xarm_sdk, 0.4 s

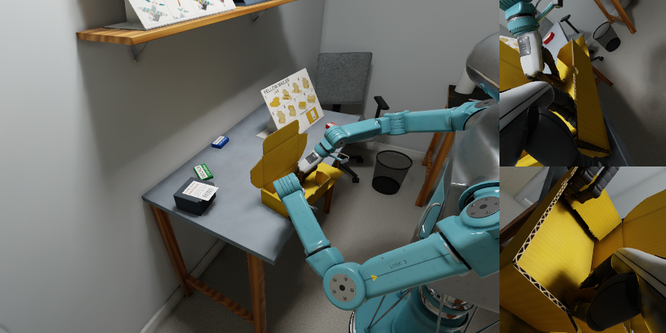R 581 -84 23, 27 -17 -95, 50 87 -1, 0, tips 14 41 123, 19 53 123, 2 51 124. L 521 118 40, 9 2 -100, -16 99 1, 56, tips 15 -12 124, 21 -82 125, 4 -83 125. Base. Camera 260 734 734, 47 -65 -60, -83 -55 -5
right.set_servo_cartesian([580.9, -84.2, 23.4, -179.4, 18.6, 150.2])
right.set_gripper_position(0)
right.move_thumb(13.8, 40.8, 122.5)
right.move_index(19.2, 53.4, 123.1)
right.move_middle(2.1, 50.9, 124.5)
left.set_servo_cartesian([521.5, 118.3, 40.1, 179.7, 5.3, -171.1])
left.set_gripper_position(493)
left.move_thumb(15.3, -11.9, 124.2)
left.move_index(21.1, -82.3, 125.1)
left.move_middle(4.0, -82.6, 125.3)
base.move(0.0, 0.0, 0.0)

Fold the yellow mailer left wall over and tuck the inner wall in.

right.set_servo_cartesian([580.9, -84.2, 20.5, -179.2, 18.4, 150.3])
right.move_thumb(12.9, 65.9, 109.6)
right.move_index(19.9, 36.2, 114.3)
right.move_middle(5.3, 38.3, 117.5)
left.set_servo_cartesian([527.4, 110.3, 36.4, 182.3, 7.6, -180.1])
left.set_gripper_position(390)
left.move_thumb(15.4, -20.1, 124.2)
left.move_index(21.1, -76.7, 125.1)
left.move_middle(4.1, -79.8, 125.3)
base.move(-0.1, 0.0, 0.0)
